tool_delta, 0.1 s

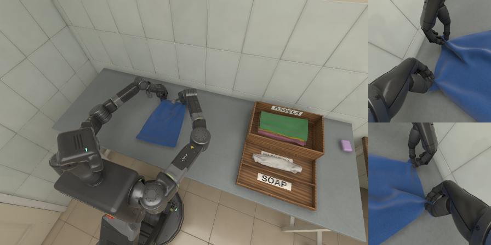R -78 966 777, 1 100 3, -41 -2 91, 3, tips 17 40 123, 21 58 125, 4 57 125, -13 52 122, -28 55 109. L -223 967 829, 1 100 3, -91 2 -41, 0, tips 13 -45 122, 22 -56 126, 4 -52 124, -12 -49 122, -28 -51 109. Base. Camera 1010, -6 84 54, 100 7 0

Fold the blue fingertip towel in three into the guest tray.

R491508511501501500497t500513495i499491497m500496498r500500500l500500500 L492491510499500499500t503490496i498511496m500501499r500499500l500500500 B500500500
